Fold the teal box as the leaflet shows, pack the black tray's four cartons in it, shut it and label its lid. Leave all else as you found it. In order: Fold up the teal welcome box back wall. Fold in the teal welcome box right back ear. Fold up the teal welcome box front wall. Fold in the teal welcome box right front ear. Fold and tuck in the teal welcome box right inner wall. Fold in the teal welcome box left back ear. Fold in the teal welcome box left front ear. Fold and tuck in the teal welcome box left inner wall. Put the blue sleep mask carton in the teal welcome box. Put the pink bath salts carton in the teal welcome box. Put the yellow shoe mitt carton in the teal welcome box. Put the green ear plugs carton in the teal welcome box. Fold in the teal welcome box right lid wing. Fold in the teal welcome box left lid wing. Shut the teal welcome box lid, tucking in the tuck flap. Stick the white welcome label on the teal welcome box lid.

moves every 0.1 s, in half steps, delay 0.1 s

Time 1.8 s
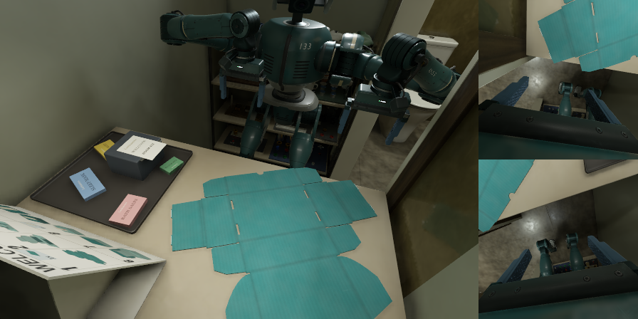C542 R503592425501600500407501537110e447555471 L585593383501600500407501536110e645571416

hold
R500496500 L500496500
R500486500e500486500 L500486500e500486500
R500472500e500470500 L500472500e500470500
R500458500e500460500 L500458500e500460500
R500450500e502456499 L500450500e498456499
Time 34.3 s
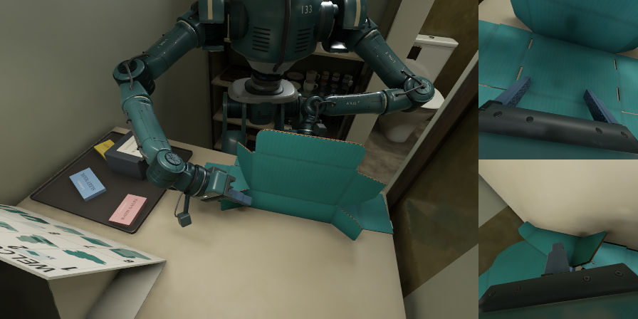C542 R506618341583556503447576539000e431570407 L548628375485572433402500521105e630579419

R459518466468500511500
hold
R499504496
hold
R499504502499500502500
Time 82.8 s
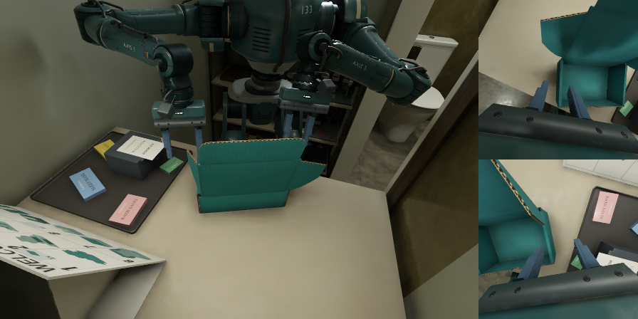C542 R469598364504598480401500484060e410541424 L536590371491593464400493506037e611565404

hold
hold
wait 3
L500500500500500500503
hold
L498500501500500500496
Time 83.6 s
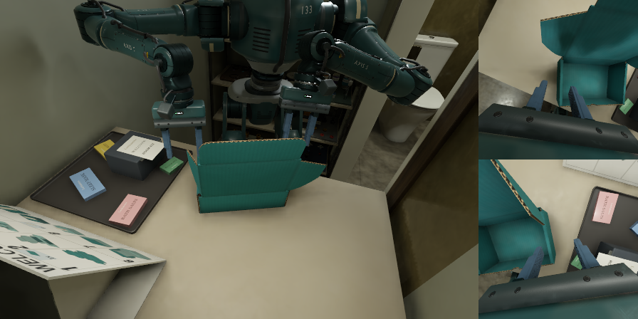C542 R469598364504598480401500484060e410541424 L536591371492593464400493506046e611565404

hold
L500500500
hold
L502500499500500500504
hold
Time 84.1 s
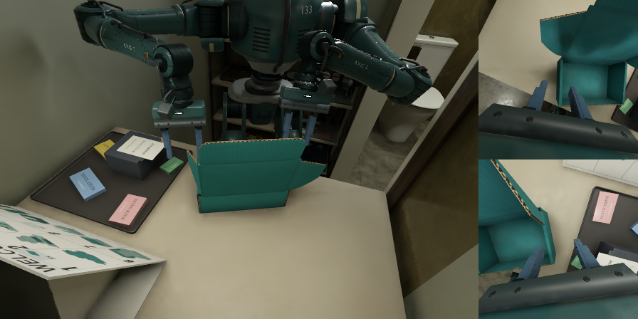C542 R469598364504598480401500484060e410541424 L536591371492593464400493506039e611565404

hold
hold
R500496500 L500496500
R500482500e500480500 L500482500e500484500
R500464500e500464500 L498464501e498466501
R501454502e500454500 L498454501e500456500
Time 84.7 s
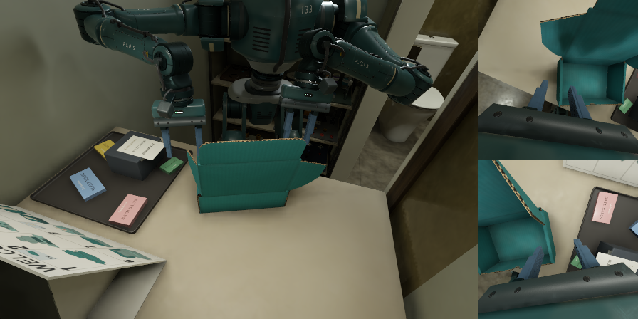C542 R469595364504598480401500484060e410537424 L536588371492593464400493506039e611561403

R501454502e500456500 L500456500e500456500
R500460500e500458500 L502460499e502458499
R500472500e501466498 L500472500e502468501
hold
hold
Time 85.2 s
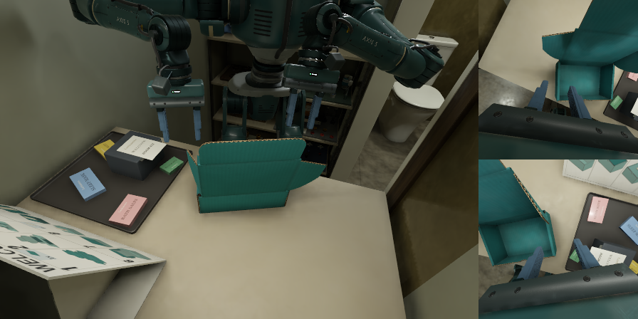C542 R469585364504598480401500484060e410528424 L536578371492593464400493506039e611552403

hold
hold
hold
B499501501
B499506504
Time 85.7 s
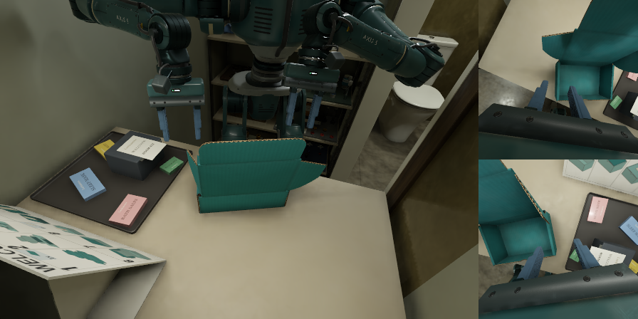C542 R469585364504598480401500484060e410528424 L536578371492593464400493506039e611552404

R500500500 B498514510
B497522516
B496527521
B495530522
B495529521
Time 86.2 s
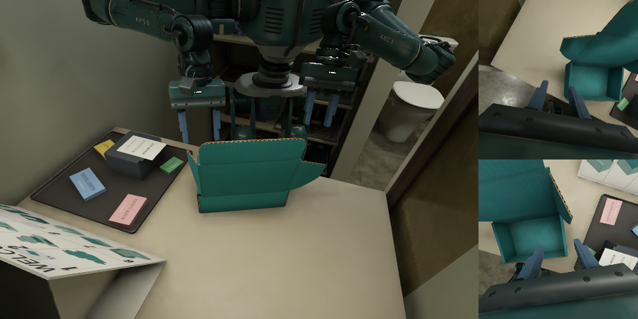C542 R483585364505598480402500480060e421528420 L550578373493593464400493501039e623552409

B496524518
B497517513
L498500499 B499509507
R496500499500500500500
R498500499
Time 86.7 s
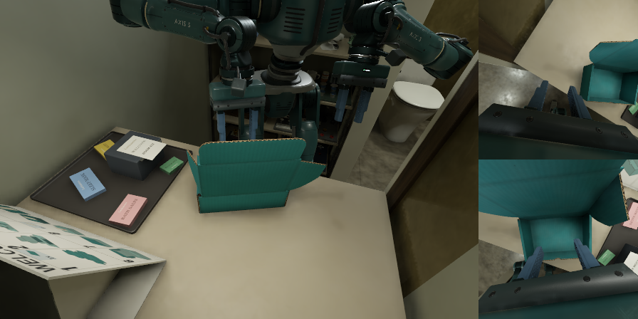C542 R501584364505598480403500474060e436528417 L568578378495593463400493495039e639552418

hold
hold
hold
hold
R492504500 L498500501500502500500
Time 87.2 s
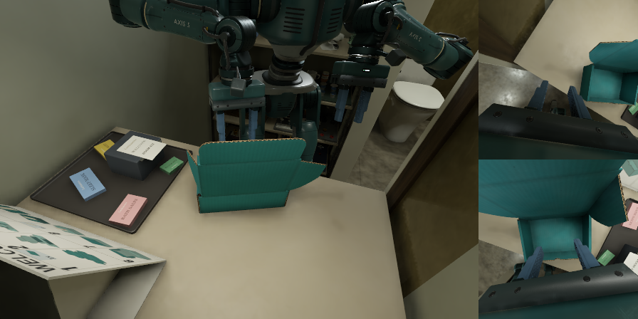C542 R501584364505598480403500474060e436528417 L567578377495593463400493495039e638552418

R456524506502500501500 L494502500500508500500
R416546512504500501500 L489504497500516500500
R398556515506500500500 L484506496500518500500
R396556515506500500504 L484506496500520500500
R396552513505500503500 L486506496500520500500
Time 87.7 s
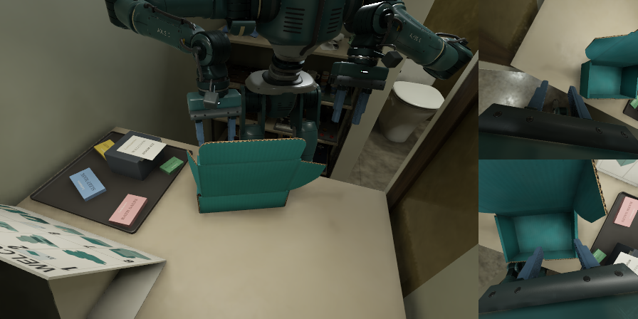C542 R486593366505598483403500474060e429532426 L565578377492593464400493505039e638552418

R393546510505496503500 L486506496499518498500
R390536507504490501500 L485506498499518498500
R387524503502484501508 L484504496500520500500
R385510498501480502500 L486504496500520500500
R384502494500476500504 L487506498500520500500
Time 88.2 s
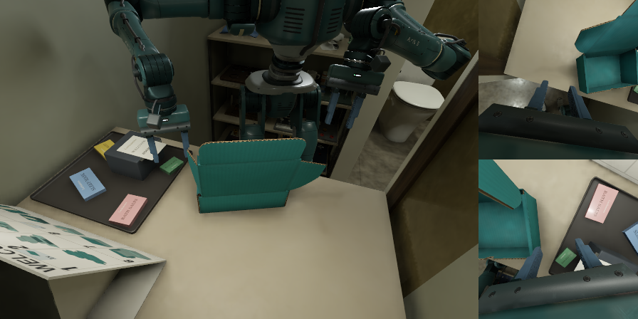C542 R452604368505599487406500466068e421534444 L561580376486593466403494525039e637552417

R384500494500474500500 L485506498500520500500
R384500494500472500504 L485506498500520500500
R384498494500472500500 L485506498500518500500
R384498494500474500504 L487506498500518500500
R384500494501474502500 L486504496500520500500
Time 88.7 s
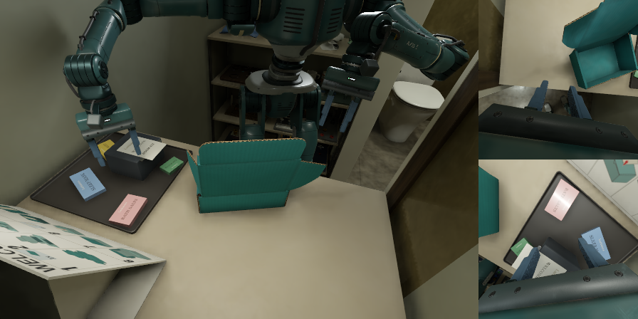C542 R423604367508599488416500446076e421534446 L557582375481593469409495541039e636553417

R388506495501474502500 L486506496500520500500
R412536496500480500500e519506449 L487506498500518500500e498500499
R441562496500486500500 L487506498500518500500e495496497
R469546494499492502500 L491502498
R492520500501498502505 L498500499500504500500
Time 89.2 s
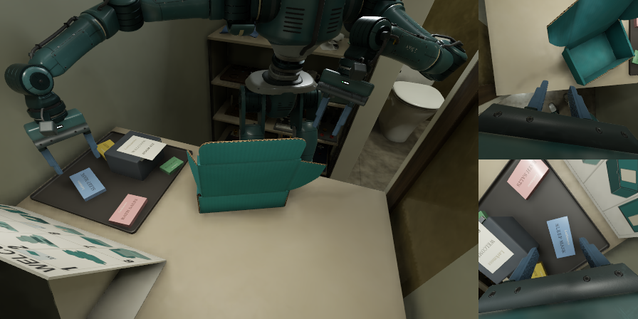C542 R398611366511599490428501430080e425536435 L553583374476593473418495557039e634553416

R500502500501500502500
R500498500
R500500500500500500497
R500500500
hold
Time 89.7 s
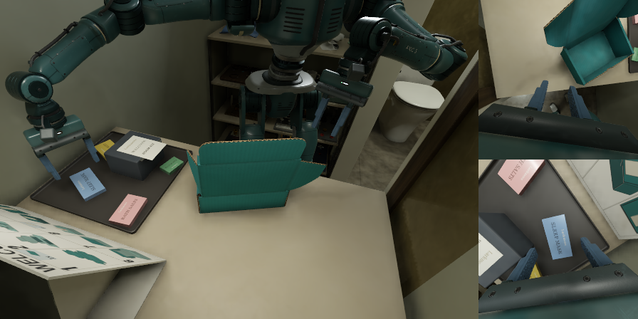C542 R396613366510599490429500430082e425537434 L553583374475593474419495558039e634553416

hold
hold
R503536503500500500491
R506568505500500500485
R504572505
R502556501
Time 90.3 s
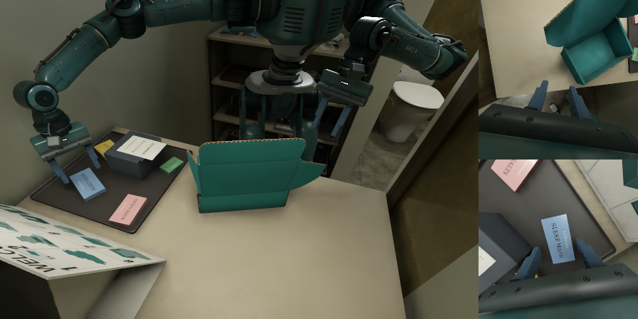C542 R397620366510599490429500430067e426539432 L553583374475593474419495558039e634553416

R501530502
hold
hold
R500500500500500500487
hold
